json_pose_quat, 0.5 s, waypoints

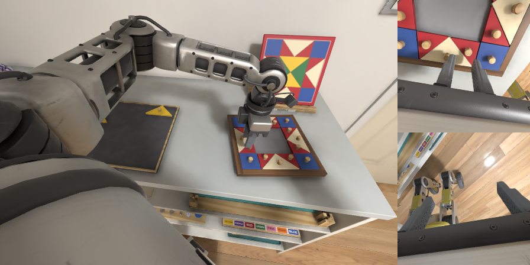R 274 -297 1059, 0 0 -100, 0 -100 0, 110. L 448 136 858, 0 0 -100, -81 -58 0, 29. Base. Head 39 47. Camera 102 49 1240, 53 43 -74, 63 -78 0
{"right": {"position": [0.274, -0.297, 1.059], "rotation": [0.000, -1.000, 0.001, 0.000], "gripper": 0.110}, "left": {"position": [0.448, 0.136, 0.858], "rotation": [0.001, -0.890, 0.457, 0.000], "gripper": 0.029}, "base": [0.000, 0.000, 0.000], "head": [0.681, 0.828]}

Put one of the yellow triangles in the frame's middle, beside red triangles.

{"right": {"position": [0.274, -0.296, 1.059]}, "left": {"position": [0.423, 0.320, 0.874], "rotation": [0.001, -0.903, 0.429, 0.000]}, "head": [0.680, 0.828]}
